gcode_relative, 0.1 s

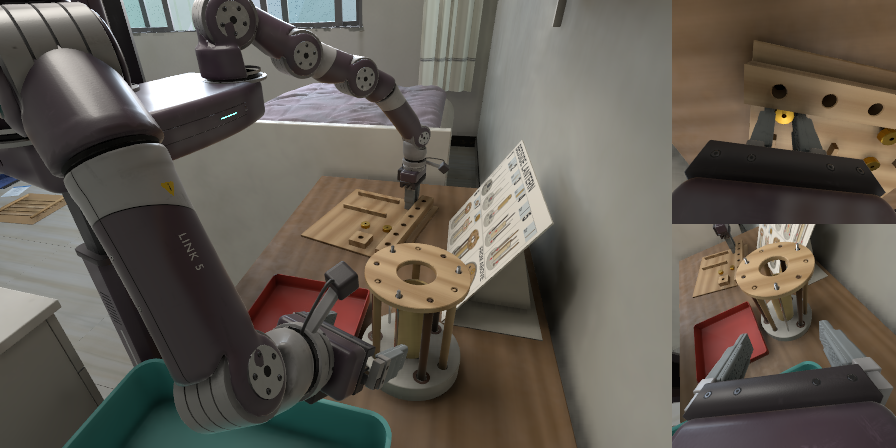R 508 -108 226, 5 82 -57, 100 -7 -1, 94. L 304 619 23, 0 0 -100, 0 -100 0, 27. Base. Camera 666 -402 598, -46 72 -52, 86 51 -4

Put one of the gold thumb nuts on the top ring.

T2 G91 G1 X-2.9 Y-11.4 Z11.1 A0.0 B-0.2 C0.7 S0.2
